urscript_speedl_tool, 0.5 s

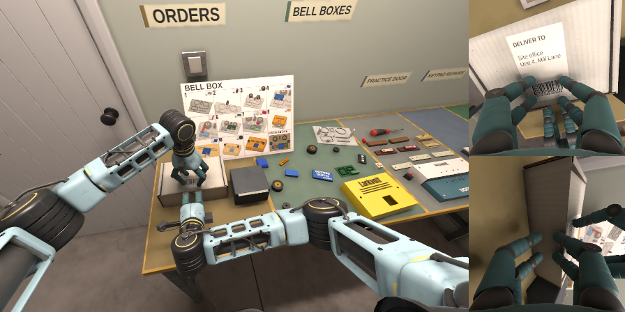R -128 534 313, -15 50 85, -8 -86 50, 15, tips 18 -15 131, 19 16 131, -19 16 131, -19 -14 131. L -142 498 379, -1 100 3, 99 1 -11, 34, tips 19 25 131, 19 -25 131, -19 -24 131, -19 27 132. Base. Head -10 46. Camera 1451, 0 72 70, 100 0 0

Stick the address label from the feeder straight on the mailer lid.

speedl(in_tool([-0.095, 0.056, -0.129, 0.43, 0.01, -0.01]), a=5) # right
rq_move(153) # right
set_thumb([0.000, -0.032, -0.001]) # right
set_index([0.000, 0.025, -0.001]) # right
set_middle([0.000, 0.028, -0.001]) # right
set_ring([0.000, -0.033, 0.000]) # right
speedl(in_tool([-0.006, -0.144, -0.094, -0.04, 0.52, 0.10]), a=5) # left
rq_move(119) # left
set_thumb([-0.001, 0.024, 0.000]) # left
set_index([0.000, -0.026, 0.000]) # left
set_middle([0.000, -0.026, 0.000]) # left
set_ring([0.000, 0.021, -0.002]) # left
set_base([0.000, 0.000, 0.000])
set_head([0.00, 0.00])
